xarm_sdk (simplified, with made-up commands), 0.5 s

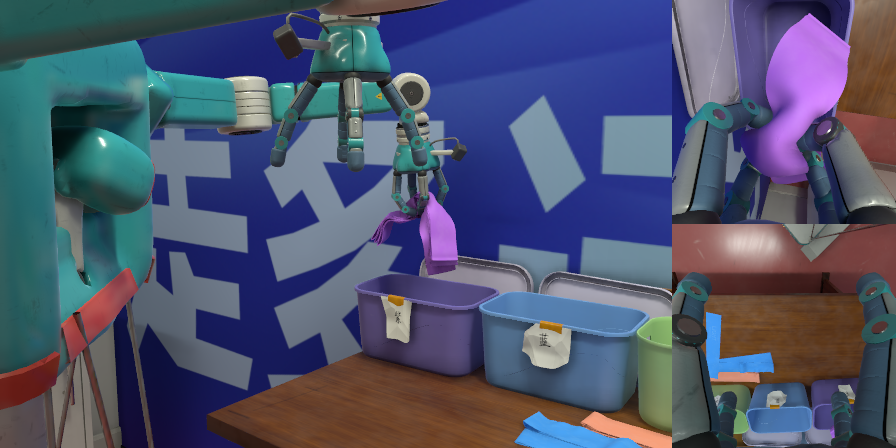R 347 68 409, 0 0 -100, 0 100 0, 126, tips 0 -73 123, 72 0 123, 0 72 123, -72 0 123. L 520 579 283, 13 8 -99, 9 -99 -7, 7, tips 0 1 118, 18 0 118, 0 -19 120, -13 0 119. Camera 292 -614 443, 6 99 -15, 100 -6 0
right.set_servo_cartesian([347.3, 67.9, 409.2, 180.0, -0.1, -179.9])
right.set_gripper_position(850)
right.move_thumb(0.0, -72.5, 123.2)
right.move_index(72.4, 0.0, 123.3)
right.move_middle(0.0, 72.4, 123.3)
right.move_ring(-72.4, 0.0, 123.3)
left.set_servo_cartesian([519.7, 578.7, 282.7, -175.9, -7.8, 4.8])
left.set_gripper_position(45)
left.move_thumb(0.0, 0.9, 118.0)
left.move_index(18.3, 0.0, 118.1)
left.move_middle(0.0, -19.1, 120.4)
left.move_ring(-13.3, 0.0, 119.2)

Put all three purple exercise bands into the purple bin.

right.set_servo_cartesian([347.1, 67.8, 409.2, 180.0, -0.1, -179.9])
left.set_servo_cartesian([525.0, 584.3, 268.2, -175.9, -7.8, 4.7])
left.set_gripper_position(0)
left.move_thumb(0.0, -17.9, 102.6)
left.move_index(-8.0, 0.0, 101.9)
left.move_middle(0.0, 13.8, 96.4)
left.move_ring(18.6, 0.0, 94.2)
